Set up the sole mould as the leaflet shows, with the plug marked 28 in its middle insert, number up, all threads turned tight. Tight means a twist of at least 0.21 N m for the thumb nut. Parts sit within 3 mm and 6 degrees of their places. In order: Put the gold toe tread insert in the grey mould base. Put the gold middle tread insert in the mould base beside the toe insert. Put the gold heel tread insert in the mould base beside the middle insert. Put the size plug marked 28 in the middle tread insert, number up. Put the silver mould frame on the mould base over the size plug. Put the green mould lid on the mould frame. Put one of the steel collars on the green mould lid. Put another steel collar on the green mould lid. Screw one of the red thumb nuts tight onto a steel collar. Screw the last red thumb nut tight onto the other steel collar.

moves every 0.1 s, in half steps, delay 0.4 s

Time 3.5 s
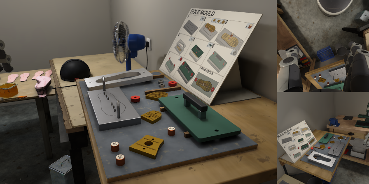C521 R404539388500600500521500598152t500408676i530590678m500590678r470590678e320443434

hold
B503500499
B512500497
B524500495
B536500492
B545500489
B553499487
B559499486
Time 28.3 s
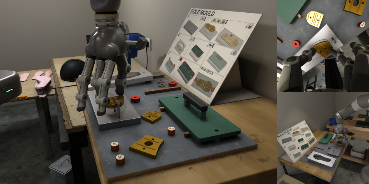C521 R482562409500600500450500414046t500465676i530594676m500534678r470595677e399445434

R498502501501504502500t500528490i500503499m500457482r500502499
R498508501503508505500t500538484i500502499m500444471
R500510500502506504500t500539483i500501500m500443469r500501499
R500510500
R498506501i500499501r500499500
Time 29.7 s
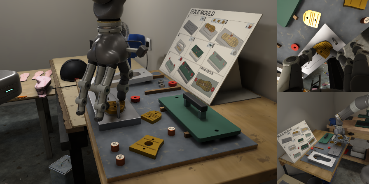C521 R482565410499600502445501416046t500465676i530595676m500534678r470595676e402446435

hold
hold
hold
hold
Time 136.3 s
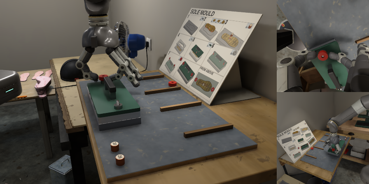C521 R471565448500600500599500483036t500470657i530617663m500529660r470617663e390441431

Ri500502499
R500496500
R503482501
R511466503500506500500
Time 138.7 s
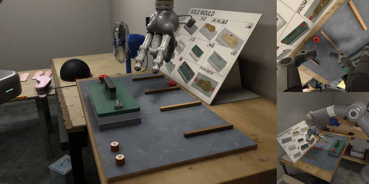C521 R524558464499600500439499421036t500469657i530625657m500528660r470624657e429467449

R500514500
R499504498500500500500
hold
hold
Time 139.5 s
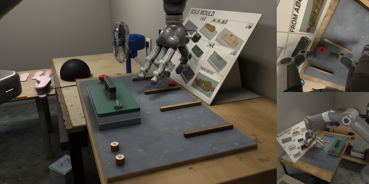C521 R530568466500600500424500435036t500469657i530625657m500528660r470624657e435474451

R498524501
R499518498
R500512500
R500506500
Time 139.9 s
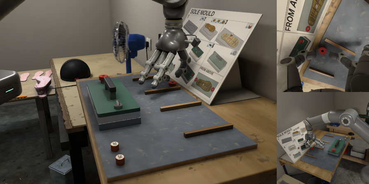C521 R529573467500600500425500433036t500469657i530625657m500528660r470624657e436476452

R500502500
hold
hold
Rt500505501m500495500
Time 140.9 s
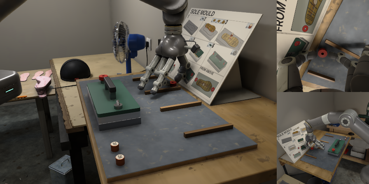C521 R529576467500600500425500433029t500472658i530625657m500525660r470624657e436476452

Rt500500499m500497499
Rt500501498i500497502m500495497r500496504
Rt500503498i500495504m500493497r500494505
Ri500495504r500493506
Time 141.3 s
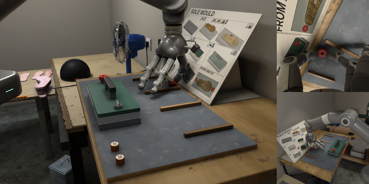C521 R529576467500600500425500433022t500475659i530625657m500520661r470624657e436476452

Rt500504499i500493506m500495499
Ri500493505r500495504
Ri500494504
hold
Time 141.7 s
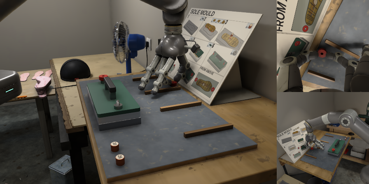C521 R529576467500600500425500433020t500475658i530621660m500518660r470619662e436476452

R500492500
R499476498
R496452493500498500500t500504498i500499501m500495497r500499500
R491428487500496500500t500505498i500498502m500493497r500498501
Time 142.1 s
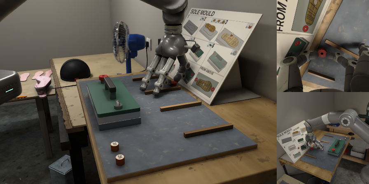C521 R529576467500600500425501433020t500475658i530613666m500519660r470614665e436476452

R484418475500494500500t500506498i500496503m500492497r500497502
R476424461500494500500t500506497i500495503m500492496r500495503
R466438446498492501500t500507497i500494503m500491496r500494504
R458454432498492501500i500495503m500490495r500494504
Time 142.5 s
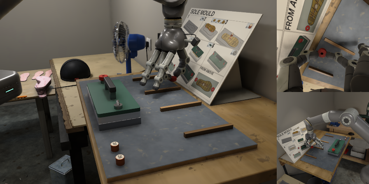C521 R529566465500600500426501432020t500475658i530613666m500518660r470613666e433472451

R449468421501492502500t500508496i500495503m500489495r500494503
R443480408501490502500i500495503r500494503
R438490400498490501500t500509495i500494503m500488494r500495503
R434496397498490501500i500494503m500487494r500495503
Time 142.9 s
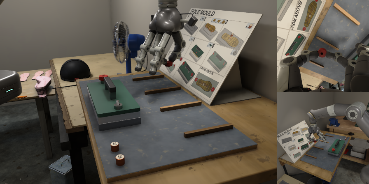C521 R521552454501600500430501428020t500475659i530606670m500518660r470607670e425462445

R434500397499488503500i500495503r500495503
R435502394499488503500
R435504394500490500500i500497502r500496502
R434506397500490500500
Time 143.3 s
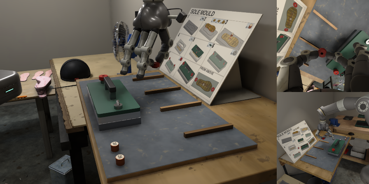C521 R508549433501600500436501423020t500475659i530600673m500518660r470601673e413452436

R440512407499492503500
R452520421499494503500
R468526447
R484526475
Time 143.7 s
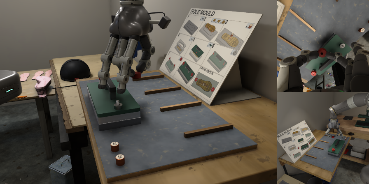C521 R493550409501600501443501418020t500475659i530596676m500518660r470596676e403446429

R494520494
R499508498
hold
Rt500510495i500499500r500499500
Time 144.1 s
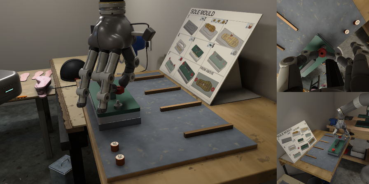C521 R486556397500600501446501416020t500475659i530596676m500518660r470596676e401445425

hold
hold
R502506499
R502512499
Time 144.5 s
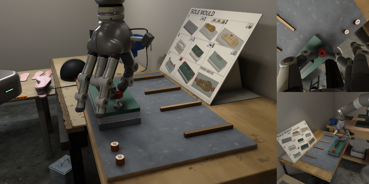C521 R486557397500600500445500416020t500475659i530595676m500518660r470595676e401445425

R502514499
R500510500
R498506501
R500502500
hold
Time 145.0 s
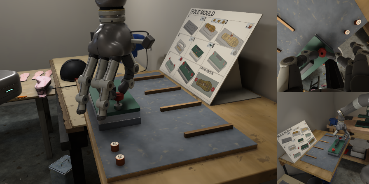C521 R486559397500600500445500416020t500476659i530595676m500518660r470595676e402446425

hold
R500504500
R500508500
R500506500
hold
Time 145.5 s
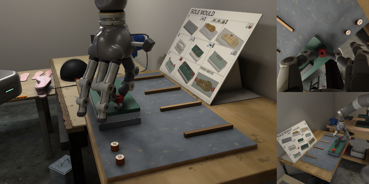C521 R486560397500600500445500416020t500476659i530595676m500518660r470595676e402446425

hold
R500502500t500504498m500493497
Rt500501500m500499500
Rt500498500m500501500
Rt500497500m500503500
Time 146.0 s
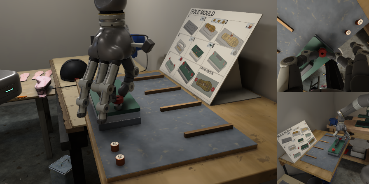C521 R486560397500600500445500416020t500476658i530595676m500519661r470595676e403446425

R501510502t500495500m500505500
R501516502t500495500i500509496m500508500r500509496
R501516502t500498500i500519490r500519490
R501512502i500520488r500523486
R503508505i500516489m500500499r500519487
R503504514i500512491
R492500536i500510492r500507494
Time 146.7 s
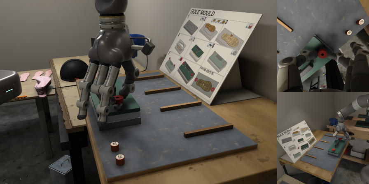C521 R486562397500600500445500416030t500472658i530599674m500525661r470599675e404447425

R476498547r500504496
R458500507m500494499r500503497
R457500451i500503497m500494499
R493502447t500501499m500498500
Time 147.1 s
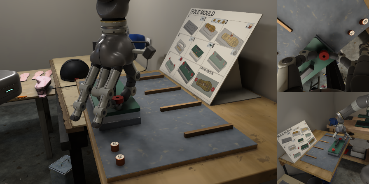C521 R486564399500600500445500416034t500472658i530620661m500529661r470621661e403446426

R538500474500500500500t500502499r500501499
R555500467m500501500e542522481
R546500447
R542500489t500504499
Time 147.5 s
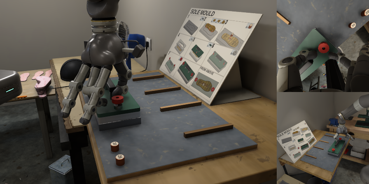C521 R479564397500600500445500416031t500471659i530622659m500525660r470624657e400445425

R543500549
R505500554t500501500
R456500524
R439498531t500499500
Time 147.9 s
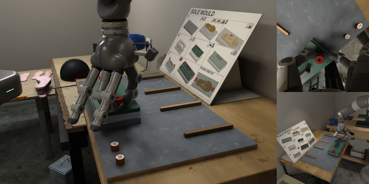C521 R489564390500600500445500416031t500471658i530622659m500526660r470625657e408449423

R451498552m500496499
R456502508m500494498
R458502448m500494498
R492500445m500499500
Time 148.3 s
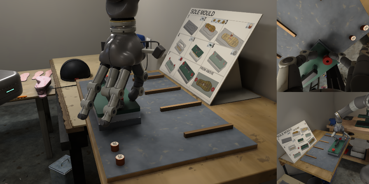C521 R488564398500600500446500416033t500473658i530622659m500529661r470625657e404447426

R538498474t500501500
R555500467
R544502446t500503499
R542500489
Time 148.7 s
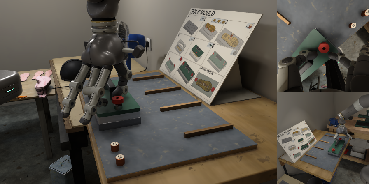C521 R479564397501600500445500416030t500471658i530622659m500525660r470625657e400445425

R542500548t500504499
R504500553t500501500
R455500522
R439500531t500499500
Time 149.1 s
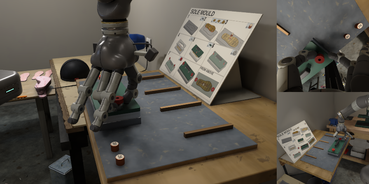C521 R489564391500600500445500416031t500471658i530622659m500525660r470625657e408449423

R451500552
R456500508m500495498
R458500448m500494498
R492500445m500499500
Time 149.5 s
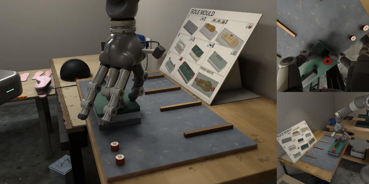C521 R488564398500600500446500416033t500473658i530622659m500529661r470625657e404447426

R540500473
R555500467
R544502446t500503499
R540500489
